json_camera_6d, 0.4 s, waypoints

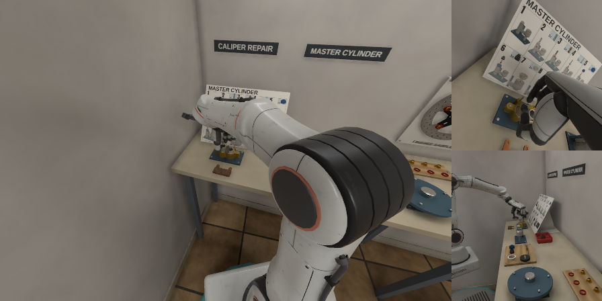R -10 -21 787, 1 74 67, 44 -61 66, 18, tips 24 39 154, 24 93 157, 9 63 92, -14 60 81, -31 58 74. Camera 561, 0 -76 -65
{"arm": {"position": [-0.010, -0.021, 0.787], "rotation": [-0.896, -0.289, 0.337, 0.444, -0.605, 0.661], "gripper": 0.018, "thumb": [0.024, 0.039, 0.154], "index": [0.024, 0.093, 0.157], "middle": [0.009, 0.063, 0.092], "ring": [-0.014, 0.060, 0.081], "little": [-0.031, 0.058, 0.074]}}

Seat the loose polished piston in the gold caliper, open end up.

{"arm": {"position": [-0.010, -0.022, 0.786], "rotation": [-0.896, -0.288, 0.338, 0.444, -0.605, 0.661], "gripper": 0.017, "thumb": [0.024, 0.039, 0.154], "index": [0.025, 0.093, 0.157], "middle": [0.009, 0.062, 0.104], "ring": [-0.014, 0.058, 0.090], "little": [-0.031, 0.058, 0.082]}}
